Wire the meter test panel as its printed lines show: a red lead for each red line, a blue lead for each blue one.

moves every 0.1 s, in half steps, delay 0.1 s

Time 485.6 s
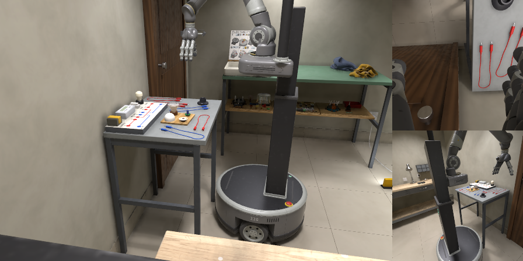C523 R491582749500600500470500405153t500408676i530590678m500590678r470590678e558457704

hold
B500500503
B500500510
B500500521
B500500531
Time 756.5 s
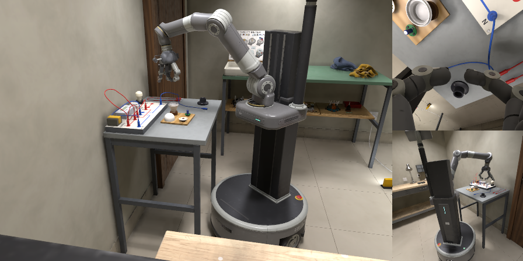C523 R467608681517598488440520577018t500478658i530622660m500519660r470624657e527525625

R550498497487430510500i500503497
R550500497486430511500
R550500497486430511500
R550500497487430510500
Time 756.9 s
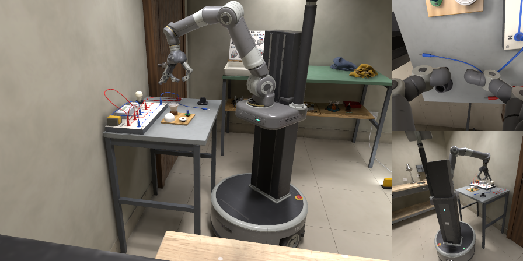C523 R479608680515598486407519532018t500478658i530621660m500519660r470624657e541516630

R550502497487430510500i500503497
R550506497486430511500
R550520497486430511500
R550536497487430512500i500503497
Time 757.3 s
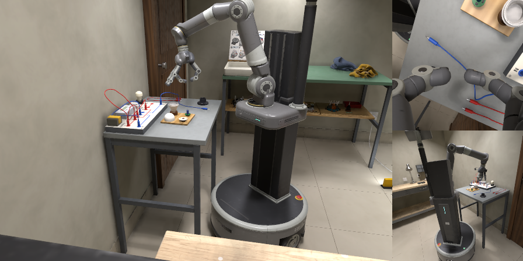C523 R490609679515598484403511476018t500478658i530620661m500519660r470624657e554510635

R550552497487430512500
R550566497487428512500i500503497
R547576497488432511500i500503497
R544578497488440511500i500506495
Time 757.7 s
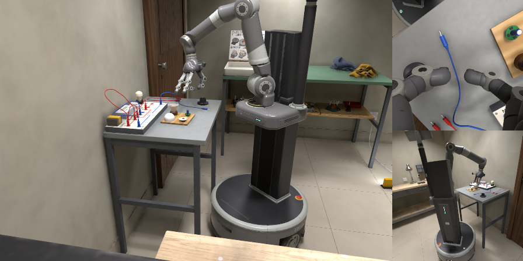C523 R501622678515597482430497428018t500478658i530618663m500519660r470624657e561508638

R537570498491450511500
R526558498494464508500i500505496
R516542499496478504500i500503497
R506528500499490501500
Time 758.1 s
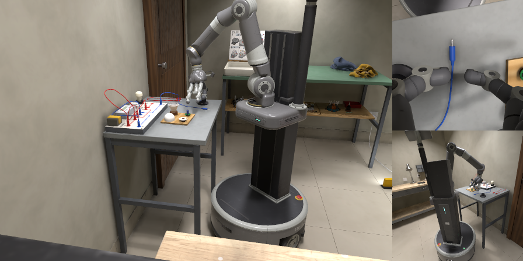C523 R508637678515597481459488410018t500478658i530623658m500519660r470624657e558509640

R503514500
R500504500501500501500
hold
hold
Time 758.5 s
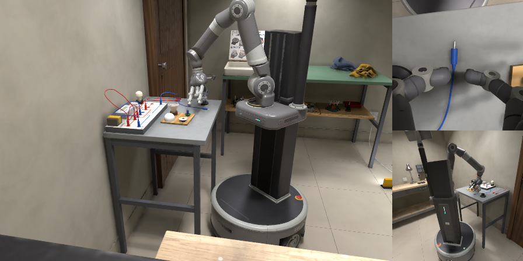C523 R508640678514597481462488408018t500478658i530625657m500519660r470624657e555510640

R500500500500502500500
R503510500499508501500
R504520499499514501500e483506497
R504524499497516500500
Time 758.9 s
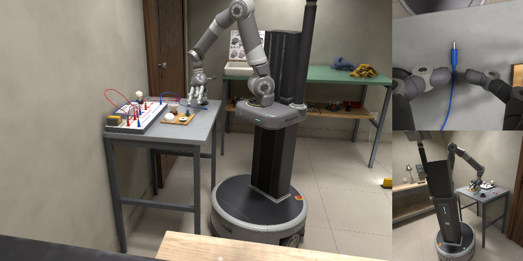C523 R509641678513597480458487410018t500478658i530625657m500519660r470624657e555510640

R504524499497516500500
R501522501
R501522501
R500518500
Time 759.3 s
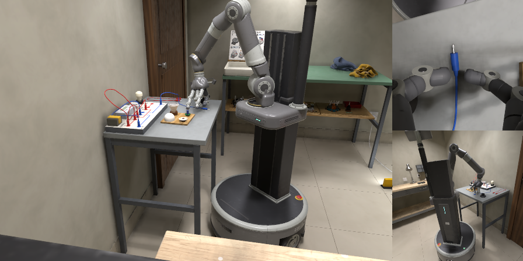C523 R509646678511597477450486414018t500478658i530625657m500519660r470624657e550512640

R501512499
R501506499
hold
hold
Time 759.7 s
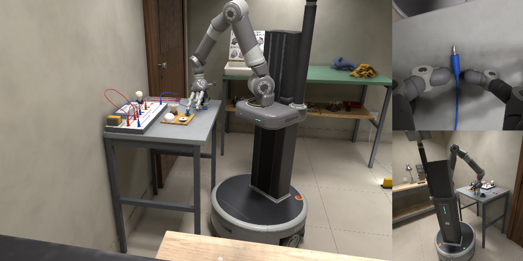C523 R509649678511597477450486414018t500478658i530625657m500519660r470624657e548513640

Rt500505500m500495500
hold
Rt500505500m500495500
Rt500504500m500495500
Rt500504500m500495500
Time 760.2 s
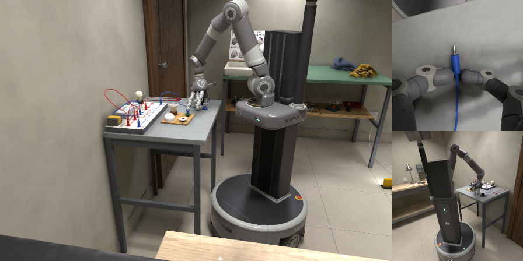C523 R509649678511597478450486414008t500483658i530625657m500514660r470624657e548512640

Rt500504500m500495500
Rt500500499m500498499
Rt500502497i500497503m500495496r500497502
Rt500504496i500493506m500492494r500493506
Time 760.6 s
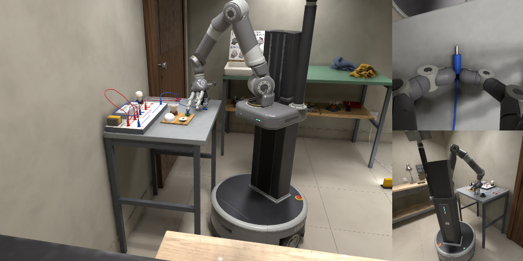C523 R509649678511597478451486414004t500484659i530625657m500512661r470624657e548512640

Ri500493506m500491495r500492506
Rt500506497i500492506r500492506
Ri500492506r500492506
Ri500492506r500492505
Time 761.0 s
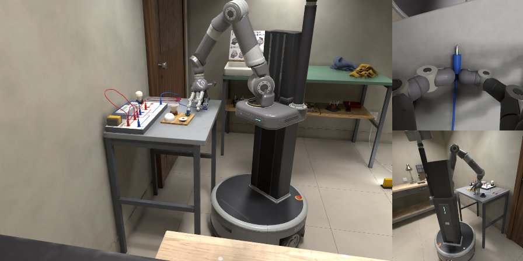C523 R509649678511597478451486414004t500484658i530616664m500512660r470615664e548512640

Ri500492505r500492505
Ri500492505r500492505
Ri500492505r500492505
Ri500492505r500492504
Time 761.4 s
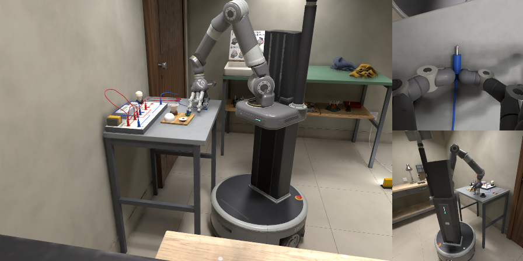C523 R509649678511597478451486414004t500484658i530606671m500512660r470605671e548512640

Rt500505497i500494503m500492496r500491504
Rt500504498i500497501m500493497r500493503
Rt500503498i500499500m500494497r500496502
R500504500i500498500m500495497r500499501
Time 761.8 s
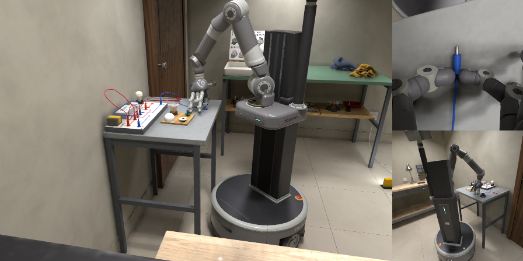C523 R509649678511597477451486414004t500484658i530599675m500512660r470598674e548512640

R500506500i500500499r500501500
Rt500502499i500503498m500496498r500503499
Ri500506497r500505498
Ri500506497r500506497
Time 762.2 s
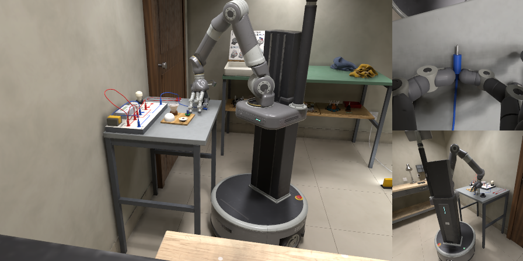C523 R509649678511597477451485414005t500484658i530601673m500512660r470601673e548513640

Ri500505497r500505497
Ri500505498r500504497
Ri500504498r500504498
Ri500504498m500495497r500504498
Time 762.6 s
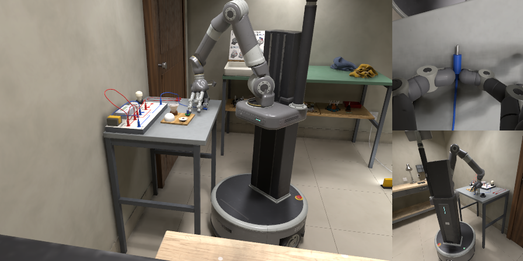C523 R509649678511597478451486414005t500484658i530607670m500512660r470606670e548513640

R500502500t500505498i500501499m500490495r500502499
R500498500t500508496i500497502m500485492r500497502
R500492500t500509495i500493504m500484491r500494503
R500482500500502500500i500492505r500493504
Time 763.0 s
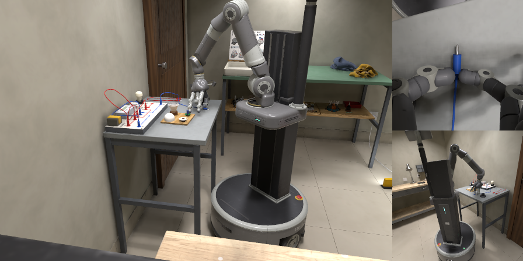C523 R509649678511597478450486414004t500484658i530607670m500511660r470607670e548513640

R499462499501504499500t500510494i500493504r500493504
R496444498501508499500i500494503r500493504
R490432501503518494500
R482428501506532489500
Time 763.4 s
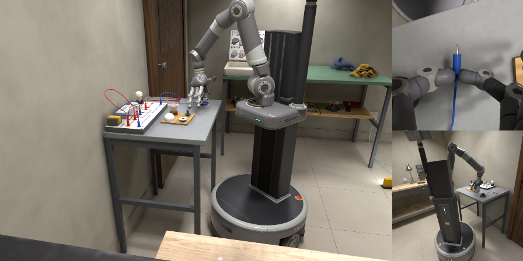C523 R509639678511597478446487417004t500484658i530598675m500511660r470599675e555510640

R473442501510546485500i500497501r500498501
R466458502513558482500
R460476502515566481500
R459490500517570481500
